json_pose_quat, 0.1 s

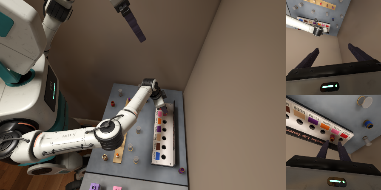R 680 -79 99, 43 -2 -90, 6 100 1, 38. L 533 39 549, 50 0 -87, 0 100 0, 128. Base. Camera 383 -514 858, 21 58 -79, 96 -28 5
{"right": {"position": [0.680, -0.079, 0.099], "rotation": [0.223, 0.028, 0.975, -0.004], "gripper": 0.038}, "left": {"position": [0.533, 0.039, 0.549], "rotation": [0.259, -0.001, 0.966, -0.002], "gripper": 0.128}, "base": [0.000, 0.000, 0.000]}

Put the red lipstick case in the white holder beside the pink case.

{"right": {"position": [0.643, -0.059, 0.120], "rotation": [0.227, 0.002, 0.974, 0.002]}, "left": {"position": [0.533, 0.039, 0.550]}}
